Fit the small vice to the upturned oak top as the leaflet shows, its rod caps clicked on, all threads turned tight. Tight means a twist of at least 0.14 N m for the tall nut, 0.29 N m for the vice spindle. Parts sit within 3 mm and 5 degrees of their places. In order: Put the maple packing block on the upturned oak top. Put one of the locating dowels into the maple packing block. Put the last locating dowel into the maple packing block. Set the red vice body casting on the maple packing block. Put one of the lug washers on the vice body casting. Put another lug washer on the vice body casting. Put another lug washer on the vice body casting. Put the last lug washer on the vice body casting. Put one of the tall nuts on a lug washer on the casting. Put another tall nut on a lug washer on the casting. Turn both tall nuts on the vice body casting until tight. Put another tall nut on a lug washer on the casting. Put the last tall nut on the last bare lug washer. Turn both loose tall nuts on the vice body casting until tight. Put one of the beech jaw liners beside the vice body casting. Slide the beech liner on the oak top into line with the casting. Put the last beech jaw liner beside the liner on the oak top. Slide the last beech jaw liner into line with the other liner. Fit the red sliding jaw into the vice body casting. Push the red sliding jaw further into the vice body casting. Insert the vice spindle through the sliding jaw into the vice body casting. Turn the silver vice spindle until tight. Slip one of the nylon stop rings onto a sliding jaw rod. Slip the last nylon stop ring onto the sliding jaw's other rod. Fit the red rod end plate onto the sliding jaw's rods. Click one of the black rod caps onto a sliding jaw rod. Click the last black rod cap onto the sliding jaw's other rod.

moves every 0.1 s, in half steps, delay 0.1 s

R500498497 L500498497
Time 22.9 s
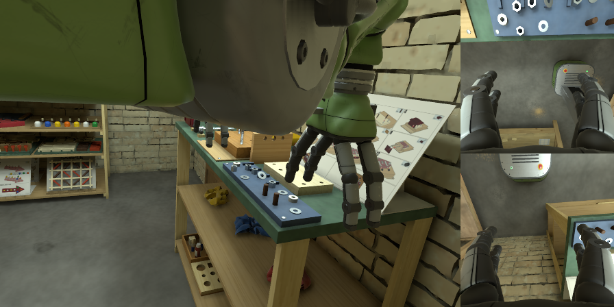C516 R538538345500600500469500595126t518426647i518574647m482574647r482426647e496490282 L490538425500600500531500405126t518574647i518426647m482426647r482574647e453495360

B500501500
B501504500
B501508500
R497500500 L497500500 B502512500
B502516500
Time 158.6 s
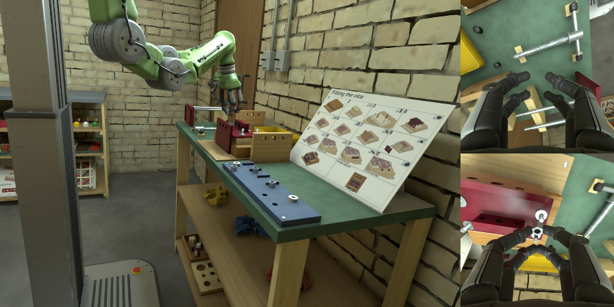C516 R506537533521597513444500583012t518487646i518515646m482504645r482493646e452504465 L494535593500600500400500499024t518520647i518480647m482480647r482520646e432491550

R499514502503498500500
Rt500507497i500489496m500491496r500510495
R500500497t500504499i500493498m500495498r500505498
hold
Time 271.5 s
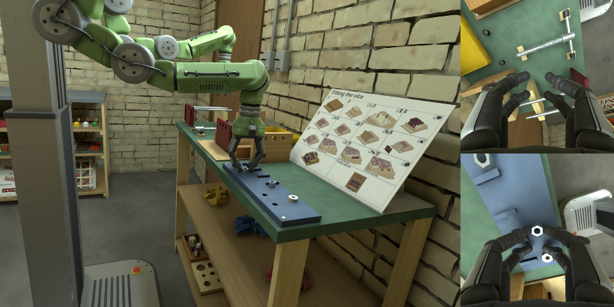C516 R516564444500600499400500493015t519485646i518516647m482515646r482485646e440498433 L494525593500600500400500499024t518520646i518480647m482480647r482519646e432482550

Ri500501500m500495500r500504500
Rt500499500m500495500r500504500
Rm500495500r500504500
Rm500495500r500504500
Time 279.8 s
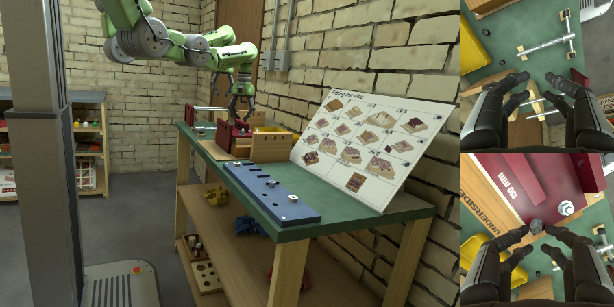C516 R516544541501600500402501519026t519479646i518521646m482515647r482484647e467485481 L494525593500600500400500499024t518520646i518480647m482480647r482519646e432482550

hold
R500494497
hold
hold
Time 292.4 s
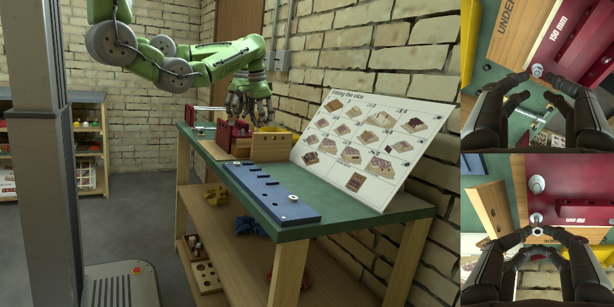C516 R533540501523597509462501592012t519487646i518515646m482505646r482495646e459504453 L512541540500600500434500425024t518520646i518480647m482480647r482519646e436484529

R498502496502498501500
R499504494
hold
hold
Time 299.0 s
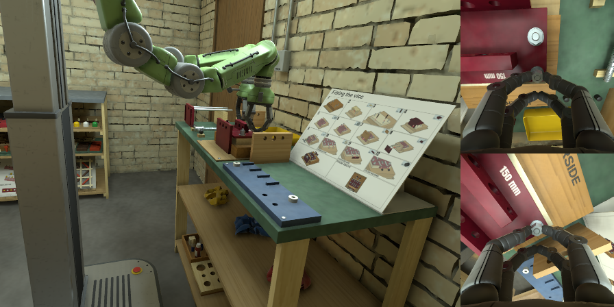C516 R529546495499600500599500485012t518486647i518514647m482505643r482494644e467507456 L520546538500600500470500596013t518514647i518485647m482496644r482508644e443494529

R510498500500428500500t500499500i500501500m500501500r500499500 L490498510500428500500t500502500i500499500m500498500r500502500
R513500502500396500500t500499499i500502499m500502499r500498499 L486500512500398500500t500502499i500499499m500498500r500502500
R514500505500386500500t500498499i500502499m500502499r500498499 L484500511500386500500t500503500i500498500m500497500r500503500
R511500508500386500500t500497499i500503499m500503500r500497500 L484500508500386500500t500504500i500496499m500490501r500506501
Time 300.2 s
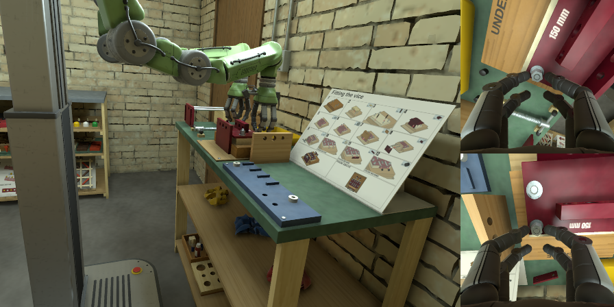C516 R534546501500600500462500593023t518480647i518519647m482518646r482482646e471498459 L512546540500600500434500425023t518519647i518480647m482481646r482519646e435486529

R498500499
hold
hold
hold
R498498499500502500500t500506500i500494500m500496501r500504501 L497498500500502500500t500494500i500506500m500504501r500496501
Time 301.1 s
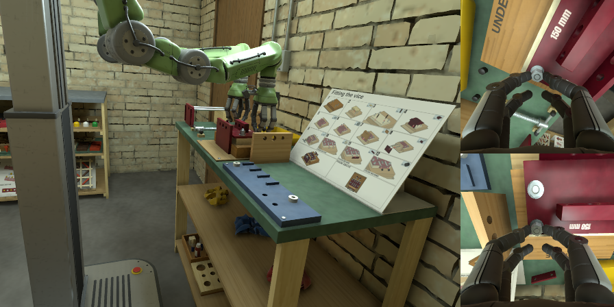C516 R534546501500600500466500594015t518485647i518515647m482515647r482485647e470497459 L512546540500600500431500428015t518515647i518484648m482485647r482515647e435486529

R499498494500522500500t500518491i500475487m500477488r500523488 L502500501501522498500t500482491i500525487m500523488r500477488
R500498490500554500500t500522489i500470484m500475486r500525486 L505500504500556500500t500480489i500528485m500524486r500476486
R498498486500588500500t500518491i500474486m500484491r500516491 L508498506500590500500t500483492i500524488m500515492r500485492
R495496484500606500500t500518492i500474487m500485492r500515492 L514496505500606500500t500484493i500524489m500513494r500487493
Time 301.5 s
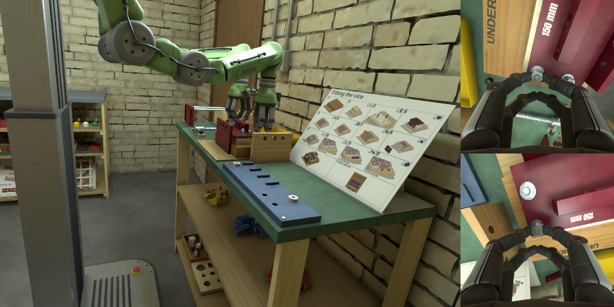C516 R534547500500600500494500600011t518487646i518514646m482505643r482495643e470498459 L513547541500600500413500451011t518513646i518486646m482495643r482505643e436487529

R493496482500610500500i500475488m500485493e498510493 L514496501500610500500m500513493e522516504
R491496486500610500500r500515493e501500496 L514496498500610500500e520518503
R487496488500610500500m500486493r500514493e501494498 L512496494500610500500e520516500
R484496488500610500500t501517492i500476489 L512496491500610500500
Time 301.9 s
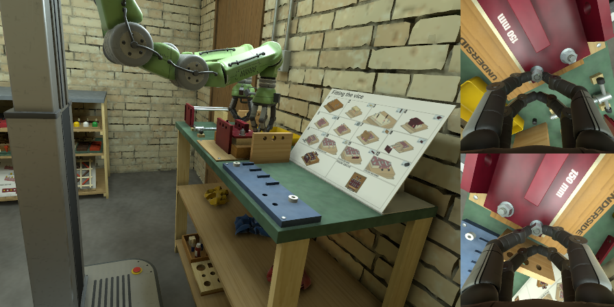C516 R533547497500600500568501574011t518486647i518513646m482505643r482494643e469501457 L517547542500600500404500528012t518513646i518485647m482495643r482505643e440490530

R482496491501610498500i500477489m500487493r500513493 L510498487500610500500t500485493i500523489m500512494r500488494
R481496496500610500500t500516493i500478490m500488494r500513494 L506496485500610500500
R481496498500604500500t500516493r500512494 L504496485500604500500t500486493m500511494r500489494
R487496500500566500500i500479490m500489494 L500498490500566500500i500522490
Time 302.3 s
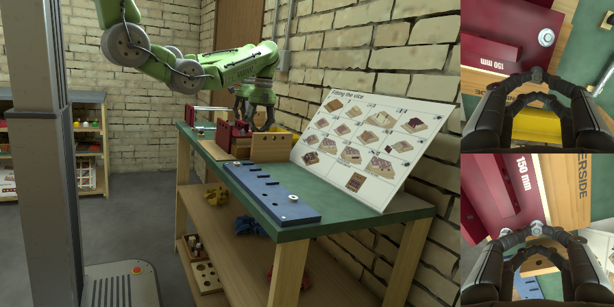C516 R530547495499600500600501503011t518486647i518513647m482505643r482494643e467504455 L520547539500600500453500588012t518513646i518486647m482494643r482505643e443493529

L496496495500526500500
R497496500500504500500
Rt500515494i500479491m500490495r500511495
Lt501485493i500523489m500512494r500488494
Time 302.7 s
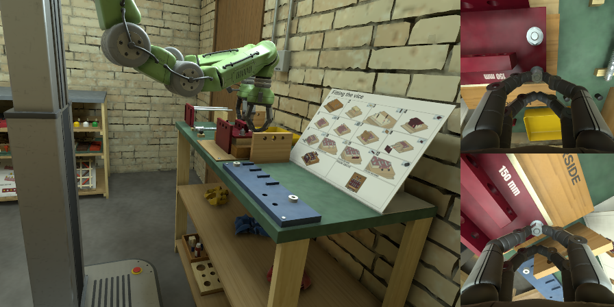C516 R529547495499600500598501483011t518486647i518513647m482505643r482494643e466506455 L520547538500600500472500596012t518513646i518486647m482494643r482505643e443494529

Rt500512495i500484493m500492496r500508496 L496496499500498500500t501488495i500518493m500509496r500491496
R498496499501496498500t500504499i500495498m500497499r500503499 L496496499500494500500t500496499i500506498m500503499r500497499
R500496500501484498500t500499500i500501500m500501500r500499500 L494496501500484500500t500501500i500499500m500499500r500501500
R507496500500448500500i500501500m500501500r500499500e511498506 L491496506500446500500t500501500i500499500m500499500r500501500
R512498501500408500500t500498500i500502500m500502500r500498500 L487498510500408500500t500502500i500498500m500498500r500502500
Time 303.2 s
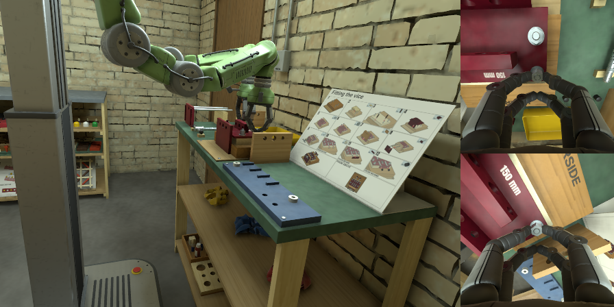C516 R529546495500600500599500488014t518485647i518514647m482506644r482493644e466506455 L520546539500600500468500595014t518514647i518485647m482493643r482506644e443493529

R515500504500390500500t500498500i500502500m500502500r500498500 L485500514500390500500i500498500m500498500r500502500
R512500507500386500500t500496499i500504499m500504500r500496500 L484500511500386500500t500503500i500496500m500497500r500503500
R511498508500386500500 L482500507500386500500t500503499i500497499
R509498512500386500500m500503500r500497500 L482498504498384499500t500502499m500498500e486494502
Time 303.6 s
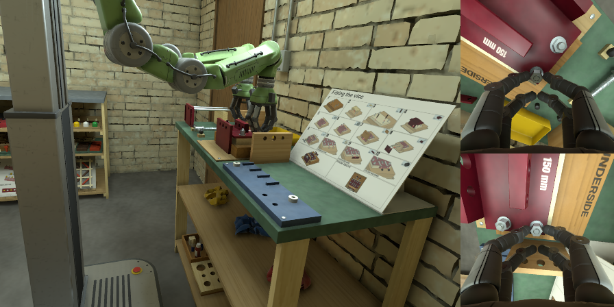C516 R532546496500600500582500557020t518482647i518517647m482509644r482491644e469503457 L517546541500600501413500549020t518517647i518481647m482491643r482509644e441491530

R506498515500386500500t501500500i500501500m500505501r500495501 L480498500498386499500i500500499m500495501r500505501
R502498517501386498500t500501500m500506502r500494502 L480498497500386500500i500501500m500493502r500507502
R498500516501386498500m500506502r500494502 L480500493500386500500m500493502r500507502
R495500514500394500500m500505502 L486500489500394500500m500495502r500505502
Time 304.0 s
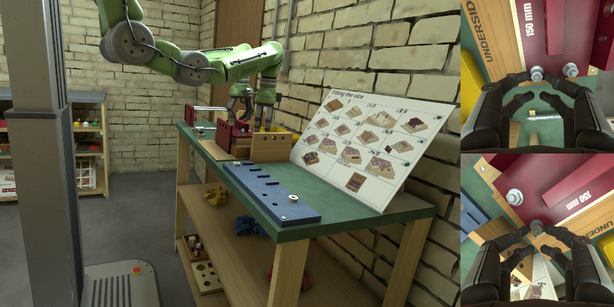C516 R534546499500600500512500599023t519480646i518520646m482514644r482486645e470498458 L514546541500600500406500467023t518519646i518480646m482487644r482513644e437489530

R496498509500432500500r500497501 L489500492500432500500r500503501
Rm500502501 L495498496m500498501r500502501
R498498499500496500500
hold
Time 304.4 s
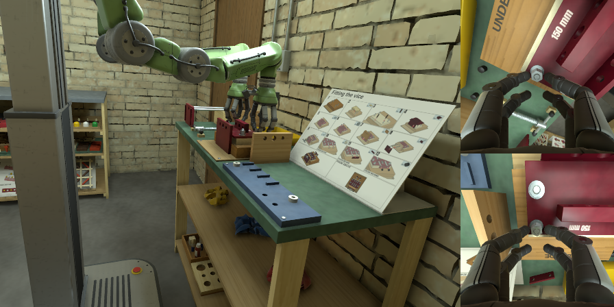C516 R534546501500600500462500592023t518481646i518520646m482518646r482481646e470496459 L512547540500600500434501425022t518519646i518481646m482482646r482518646e435486529

R498498499
hold
Rt500503500i500498500m500498500r500502500 Lt500499500i500502500m500502500r500497500
R498498499500502500500t500505500i500496500m500495500r500504500 Lt500496500i500505500m500504500r500495500
R498498499500504500500i500496500 L498498499500504500500
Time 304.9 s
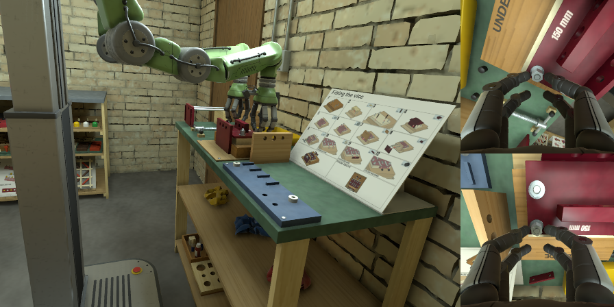C516 R534546501500600500462500592021t518482646i518519646m482518646r482482646e470496459 L512546540500600500433501425021t518518646i518482646m482482646r482518647e435486529

R498498499500508500500t500505500i500496500m500495500r500504500 L500498500500508500500t500496500i500505500m500504500r500495500
R498500496501510498500t500499500i500496500m500496500r500504500 L499498502500510500500t500496500i500500499m500504500r500496500
R498500496501514498500t500499500i500495500r500504500 L499500502500512500500t500497499i500506498m500505498r500495498
R498498496500522500500t500506498i500493498m500494498r500506498 L499500502500522500500t500487494i500520491m500518492r500482491
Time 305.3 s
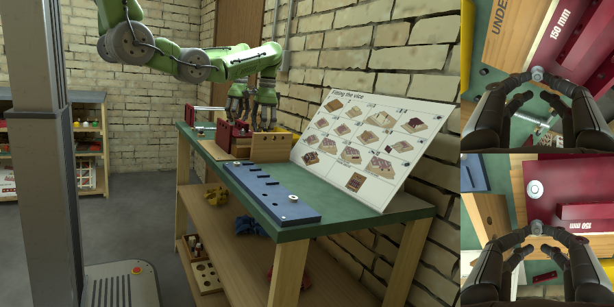C516 R534547501500600500467500595015t518484647i518515647m482512647r482486646e470497459 L512546540500600500429500429015t518515647i518484647m482487646r482512647e435486529

R499498492500554500500t500516494i500481491m500482491r500518492 L505498504500556500500t500480489i500532483m500528484r500472483
R499498484500590500500t500524488i500470483m500472483r500527484 L511498506500590500500t500479489i500533482m500525485r500475485
R496498482500606500500t500522489i500472484m500478487r500522487 L514498505500606500500m500522487
R493498482500610500500t500520491i500473486m500481490r500519490 L514498501500610500500i500531483r500478488
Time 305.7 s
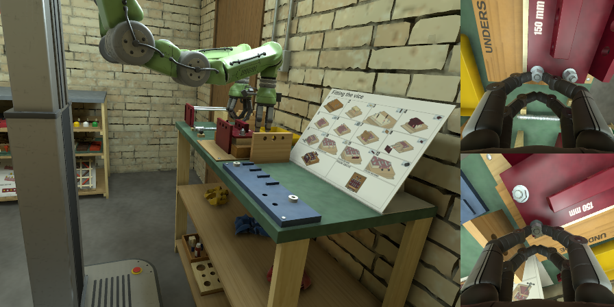C516 R534547499500600500514500599011t518486646i518513646m482505643r482494643e470499458 L514547541500600500405500469011t518513645i518486646m482494643r482505642e437488530

R491496486500610500500t500519492i500475488m500483491r500517491e501508498 L512498497500610500500e520518503
R488496486500610500500t501518492e501498498 L512496494500610500500m500521488r500479488e519520502
R486498489500610500500i500476489m500484492r500516492 L512496491500610500500
R482496491500610500500i500478489m500485492r500515492 L510498487500610500500
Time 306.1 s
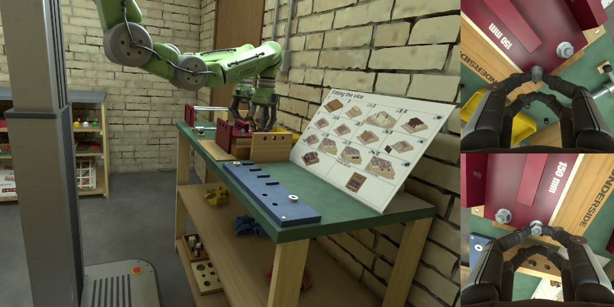C516 R532547496499600500581501558011t518486647i518513646m482505643r482494643e469501457 L518547541500600500412500547011t518513645i518486646m482494643r482504643e441491530

R481496496500610500500t500518492i500479490m500486493r500514493 L506498485500610500500t501481491i500530484
R481498498500602500500t500517493i500479490r500513493 L504496485500604500500m500521489
R487496500500564500500t500516493i500480491m500487494r500513494 L498496489500566500500
R494496501500526500500r500512494 L496498495m500520489
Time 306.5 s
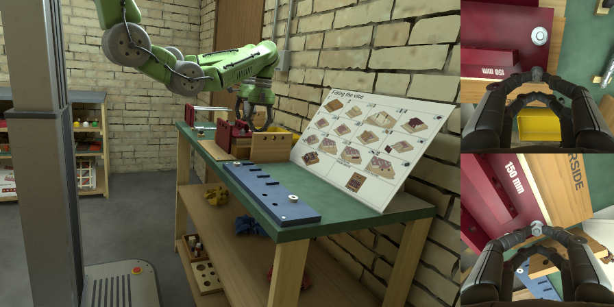C516 R529547495499600500599501488011t518486647i518513646m482505643r482494643e467505455 L520547539500600500467500595011t518513646i518486646m482494643r482504643e443493529

Rt500515493i500481491m500488494 L494498498500504500500i500529485r500480489
Rr500511495
Rt500515494i500482492m500489495
Rt500511495i500486494m500492496r500508496 L493496500500498500500t500486493i500522490m500515492r500486492
R498496499500494497500t500504499i500495499m500497499r500503499 L494496501500494500500t500495499i500508498m500505498r500495498
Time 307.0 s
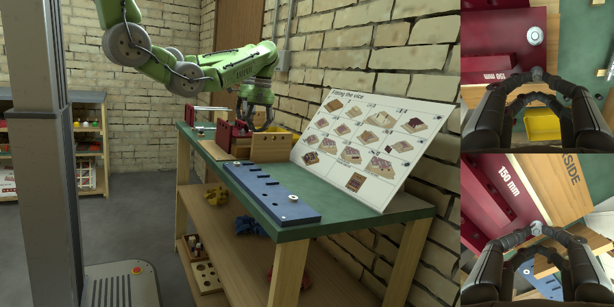C516 R529547495499600500598501482012t518486647i518513646m482505644r482494644e466506455 L520547538500600500472500596011t518513646i518486646m482494643r482504643e443494529

R500496500500484497500t500499500i500501500m500501500r500499500 L494496501500484500500t500501500i500499500m500499500r500501500
R504496501500446500500t500499500m500501500r500499500 L491496506500448500500t500501500m500499500r500501500
R512498501500408500500t500498500i500502500m500502500r500498500 L487500510500408500500t500502499i500499499m500498499r500501499
R515500504500388500500t500498500i500502500m500502500r500498500 L485500514500388500500t500502500i500498500m500498500r500502500
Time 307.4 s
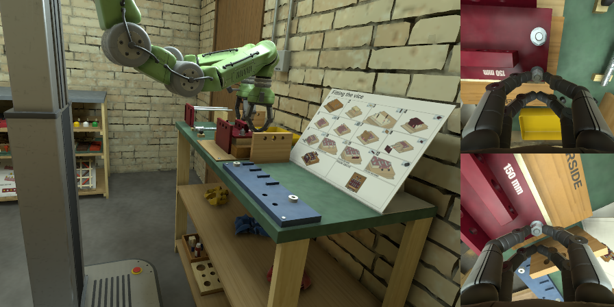C516 R530546495500600500600500500015t518484647i518515647m482507644r482492644e467505456 L519546539500600500457500590015t518515646i518484647m482492644r482506644e443493529

R514500508500386500500t500496499i500504499m500507500r500494500 L484500511500386500500t500503500i500498500m500498500r500502500
R513498510500386500500i500504499m500509501r500492501 L481500508500386500500i500498499m500498500r500502500e488494503
R509498512500386500500i500502500m500509502r500492502e514486511 L482498504498386499500t500500499
R505498514500386500500t500501500m500507502r500494502 L480498500498386499500t500499500
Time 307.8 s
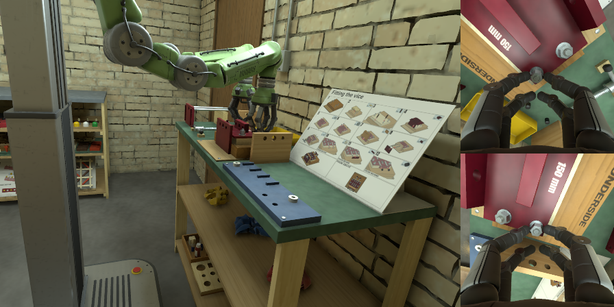C516 R533547497500600500568501573022t518480646i518519646m482512644r482488644e469501457 L516547541500600500404500529021t518518646i518482646m482490644r482508643e440491530

R501500516500386500500t500501500 L478500496500384500500i500500501m500495501r500506501
R500496517503386500500r500498501 L482498491500384500500t500501501i500500501m500494502r500508502
R495500516502394501500 L486498489500394500500m500494502
R496500509500432500500 L490498493500432500500m500495502r500506502
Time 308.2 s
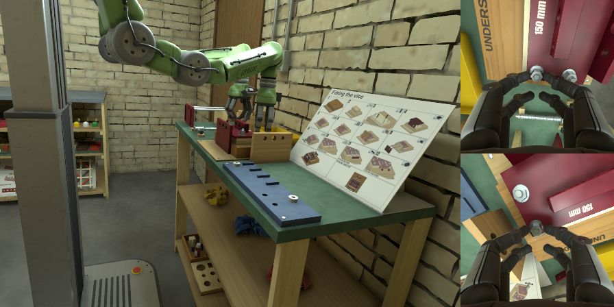C516 R534546500500600500492500600023t518481646i518519647m482518646r482482646e470498459 L513547541501600500414501448021t518517646i518481646m482487644r482512644e436488529

R496498502500474500500 Lt500501500
L498500499r500503501
Lm500498501
hold
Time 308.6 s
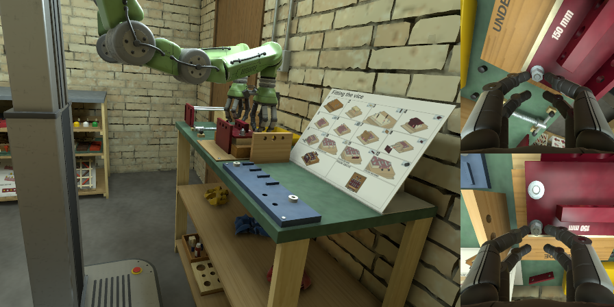C516 R534546502499600500462500592023t518481646i518519647m482519646r482481647e470497459 L512547540500600500434501425022t518519646i518481647m482482646r482518646e435487529

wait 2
Rt500502501i500497500m500498501r500503500 Lt500498500i500503500m500503500r500498500
R500500497501504498500t500504501i500494500m500496501r500505500 L497498500500504500500t500496500i500505500m500505500r500496500
R500500497501508498500t500505500r500505500 L497498500500508500500m500505500
R500498497500510500500t500506500i500494500m500494500r500505500 L500498500500510500500t500496500i500505500m500505500r500496500
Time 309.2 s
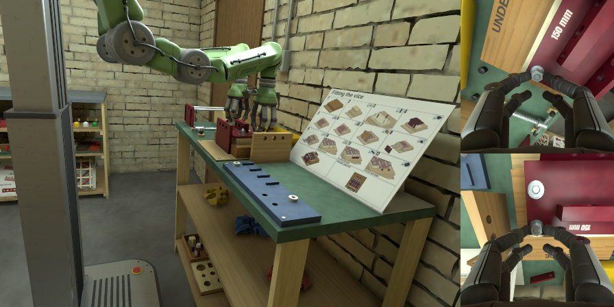C516 R534547501500600500464500593017t518483647i518516647m482517647r482484647e470497459 L512547540500600500432501427017t518516646i518484647m482484647r482517646e435487529

R500496497500512500500t500505498i500493498m500493498r500506498 L500498500500512500500t500496501i500500499m500504500r500496501
R498498496500522500500t500514494i500481491m500482492r500517492 L500500500500522500500t500501500r500496501
R499498492500556500500t500520489i500471484m500474485r500526485e501500498 L505500504500556500500t500495498i500509497m500507497r500494498
R498498486500590500500t500517491i500475487m500482490r500518490 L510498507500590500500t500487493i500523491m500519491r500483491
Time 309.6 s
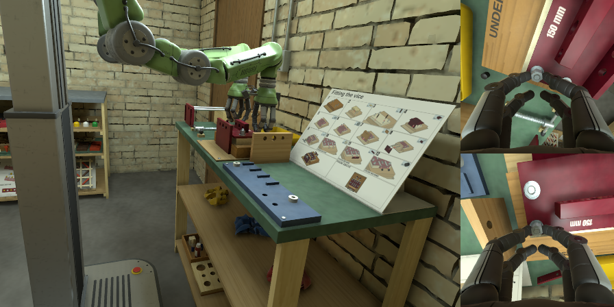C516 R534547501500600500478500598012t518486647i518514647m482506644r482494643e470498459 L512547540500600500422500437016t518515647i518483646m482488647r482512647e435487529

R498496483500606500500t500518492i500476488m500485492r500515492 L514498505500606500500t500480490i500532485m500527485r500475485
R493496482500610500500r500515493 L514498501500610500500i500529486m500520489r500481489
R489496484498610499500t500519492i500474488m500484492r500517492 L512496497500610500500
R487496488500610500500 L512496494500610500500t501482492i500527487
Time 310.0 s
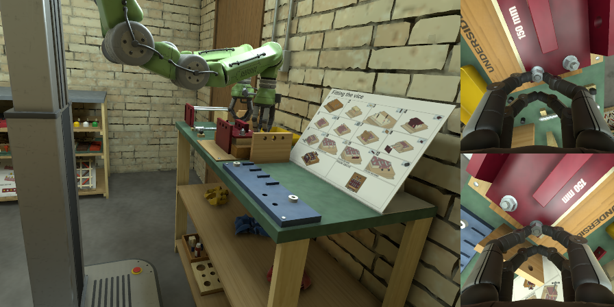C516 R533547497500600500560500580011t518486647i518513646m482505643r482495643e469502457 L516547542500600500402500519012t518513646i518486646m482496643r482506643e440490530

R486496489500608500500 L512496491500610500500m500517491r500483491
R483496492500610500500t500518492i500477489m500485493r500514493e500506500 L508496489500610500500i500527487e517518498
R481496496500610500500t500517493i500479490m500487494r500513494 L506496485500610500500t500483492i500526487m500516491
R481496498500602500500t501516493i500481490m500488494r500511494 L504498485500602500500i500525488m500515492r500485492
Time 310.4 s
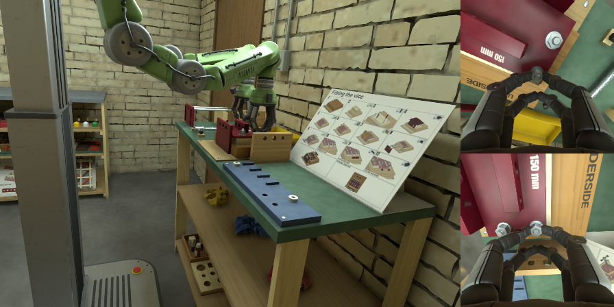C516 R530547495500600500599500512011t518485647i518513647m482506644r482495643e467505456 L519547540500600500445500584012t518513646i518486647m482496643r482506643e443493529

R487496500500566500500t501515494i500481491m500489495r500510495 L500498490500566500500t500484492
Rt501514494i500482492m500490495 L496496495500526500500t500485493i500524489m500514493r500486493
R497496500r500509495
Ri500483493r500509496
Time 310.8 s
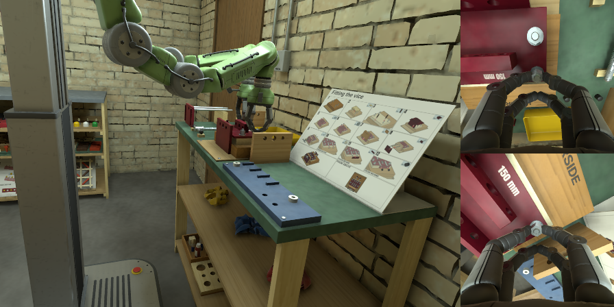C516 R529547495500600500599500483012t518485647i518513647m482506644r482495644e466507456 L520547538500600500472500596012t518513646i518486647m482496643r482506643e443494529

Rt500510496i500487495m500493497r500507497 Lt500488495i500518492m500511494r500490495
R497496500500496500500t500504499i500495498m500498499r500502499 L494496501500496500500t500496499i500506498m500504499r500496499
R500494500500484500500t500499500i500501500m500501500r500499500 L494496501500484500500t500501500i500499500m500499500r500501500
R506496502500446500500t500499500m500501500 L491496506500446500500t500501500i500499500r500501500
R512498501500408500500t500498500i500501500m500502500r500499500 L487498510500408500500t500502500i500498500m500498500r500501500
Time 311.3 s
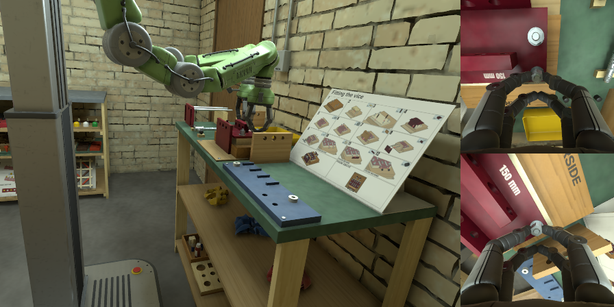C516 R529547495499600500600500492015t518484647i518515647m482507644r482493644e467505456 L520547539500600500464500593015t518515647i518484647m482494644r482508644e443493529

R512500504500390500500t500498500i500502500m500502500r500498500 L485500514500390500500t500502500i500498500m500498500r500502500
R512500507502386501500t500495499i500504499m500506500r500493500 L484500511500384500500t500504500i500496500m500496500r500503500
R512498511502386501500t500497499i500504499m500508501r500491501 L481500508500384500500m500497500
R510498513501386498500t500499499i500503499m500508502r500491502 L482498504500386500500t500501499i500498499e486494502
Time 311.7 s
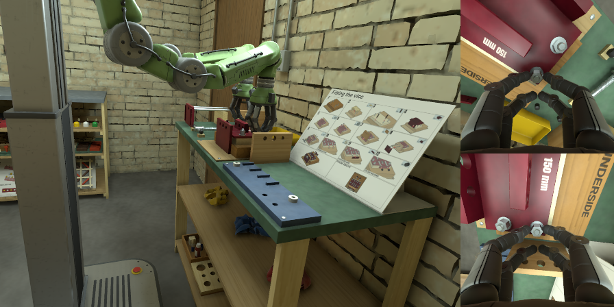C516 R532547496499600500576501566021t518480647i518518647m482511644r482490644e469501457 L517547541500600500408500539022t518518647i518481647m482492644r482510644e440490530

R505498514501386498500t500501500i500501500m500506502r500494502 L480498500500386500500i500500499m500494501r500504501
R502498514500386500500r500496501 L481498496500386500500t501500500i500501500m500493502r500506502
R498498516500386500500m500502501r500498501 L482500491500386500500m500492502r500506502
R495498516500392500500r500498501 L484500491500394500500r500505501
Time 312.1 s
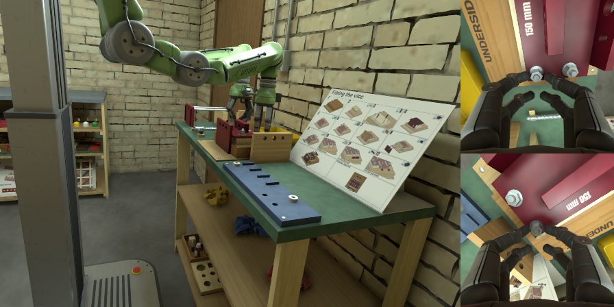C516 R534547500499600499502501600023t518481647i518520647m482518646r482482646e470497459 L513547541500600500409500458023t518519646i518480647m482486645r482515645e436488529

R496500509501432498500m500501500 L489500492500432500500m500496501r500503501
R499500502501474498500 L495498496500474500500
R498498499 L498498499500496500500
hold
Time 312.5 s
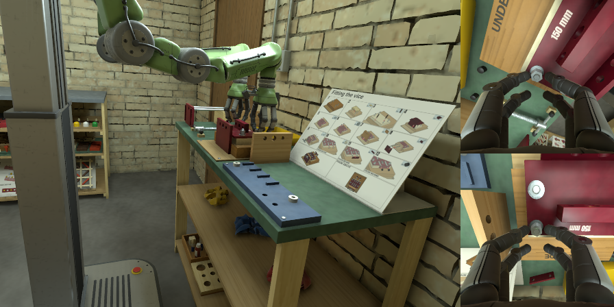C516 R534547501500600500462500592023t518481647i518519647m482519647r482481647e470496459 L512547540500600500434500425023t519519647i518481647m482482646r482519646e435486529

hold
hold
R497498498500502500500t500505500i500495500m500495500r500505500 L498500499t500495500i500506500m500505500r500495500
R497498498500504500500 L500500500500504500500
R498498496500508500500t500505500i500495500r500505500 L500500500500506500500t500495500i500506500r500495500
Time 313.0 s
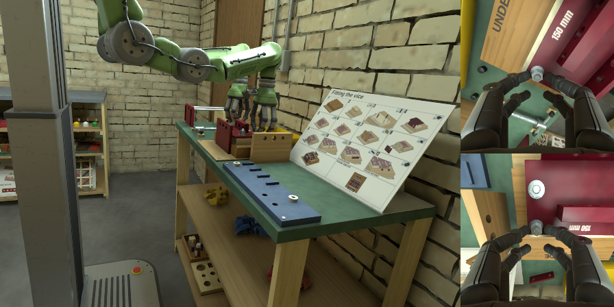C516 R534547501500600500463500593019t518483647i518518647m482517646r482482647e470497459 L512547540500600500433500425018t519517647i518483647m482483647r482517647e435486529

R500498497500510500500t500501500i500495500m500495500r500505500 L500498500500510500500i500501500m500505500r500495500
R500498497500512500500t500506498i500493497m500494498r500507497 L500498500500514500500t500491496i500514494m500512495r500488495
R498498496500522500500t500514494i500480491m500482492r500519491 L502498501498522499500t500482491i500526486m500523488r500477488
R500498490500556500500t500522489i500471484m500473485r500527484 L506498505500554497500t500479489i500532482m500526484r500474484
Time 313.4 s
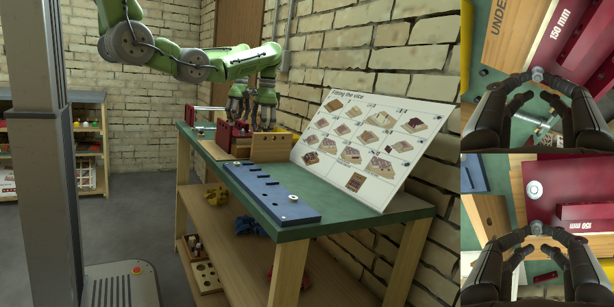C516 R534547501500600500469500595014t518484647i518515647m482512646r482488646e470497459 L512547540500600500428500430014t519515647i518485647m482489646r482511646e436486529

R499498484500590500500t500520490i500473485m500479488r500521488 L511498506501590498500t500481491i500529485m500518490r500482490
R496498482500606500500t500520491i500473486m500481490r500518491 L514496505501606498500t500480491m500518491r500482491
R493498482500608500500t500519491m500482490r500517491 L513496502500610500500
R491496486500608500500i500474487m500483491e500508497 L514496498500610500500r500482490e520516503
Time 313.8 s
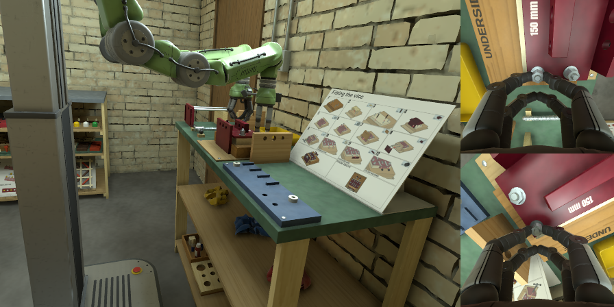C516 R534547498500600500524500597011t518486646i518513646m482505643r482495643e470500458 L515547541500600500402500479011t519514646i518487646m482495642r482505643e438488530

R488496486500610500500t500518492r500517491e500498497 L514496495501610498500e522518501
R484496488500612500500e498494496 L513496492501610498500t500482491i500527486m500516491r500483491e518516499
R483496492500610500500i500475488m500484492r500516492 L511496488500608500500t500483492i500526488m500515492r500485492
R482498494500610500500t500518492i500476488r500515492 L508496486500610500500i500525488
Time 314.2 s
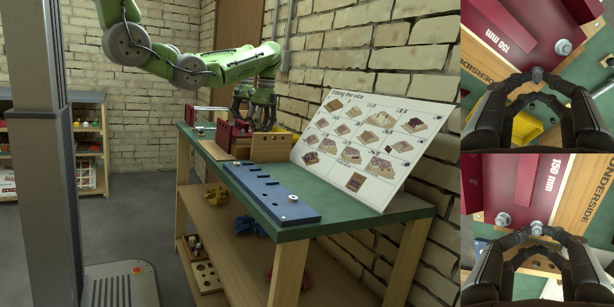C516 R532547496500600500587501550011t518486646i518513646m482506643r482495643e468501456 L518547541500600500417500556011t519513646i518486646m482495643r482505643e441492530

R482498497500602500500t500517492i500477489m500485492r500515493 L505496486500604500500t499484493m500514493r500486493
R487496498500566500500r500514493 L502498491500566500500i500524488
R493496500500526500500 Lt500485493m500513493r500487493
Rt500517493i500478490m500486493 L498496499i500523489
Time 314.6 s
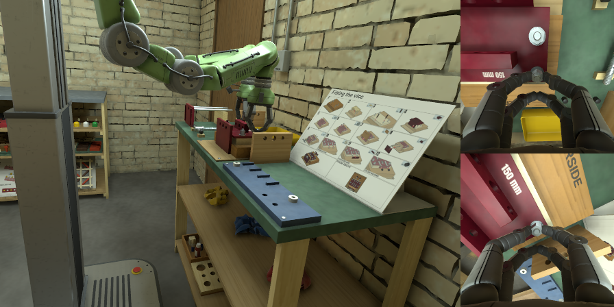C516 R529547495499600500599501485011t518486646i518513646m482506643r482495643e466505455 L520547538500600500470500595012t518513646i518486647m482495643r482505643e443494529

Lm500512494r500487494
Rt500516493r500513493
Rm500487493r500513494
Rt500515493i500479490m500488494r500512494
R498496499i500480491r500511495 L498496499
Rt501514494m500489495
Re505518504
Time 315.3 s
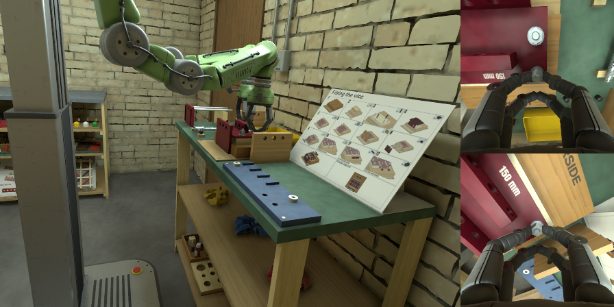C516 R529547495499600500599501483012t518486647i518514646m482506644r482495643e466505455 L520547538500600500471500596012t519513646i518486647m482495643r482505644e443494529

hold
R498496499
R498496499500498500500t500507497i500490496m500494497r500505497 L498494499t500493497i500512495m500506497r500494497
R498494499500494500500t499500500i500500501m500499500r500501500 L497494500500496500500t499500500i500501500m500501500r500499500
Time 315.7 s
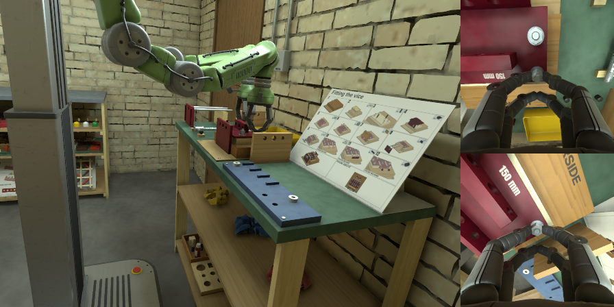C516 R529547495499600500599501484012t519486647i518514646m482506644r482495643e466506455 L520547538500600500471500596012t519514646i518486647m482495643r482505644e443494529

R503494500501470498500t500499500i500501500m500501500r500499500 L495494504500468500500t500501500i500499500m500499500r500501500
R508496499501428498500t500499500i500502500m500502500r500499500 L491496508500426500500t500501500i500498500m500499500r500502500
R512500501500396500500t500498499i500502499m500502499r500498499 L487500510500396500500t500502500i500498500m500498500r500502500
R514500505500386500500i500503500m500503500r500497500 L484502511500386500500i500497500m500498500r500503500
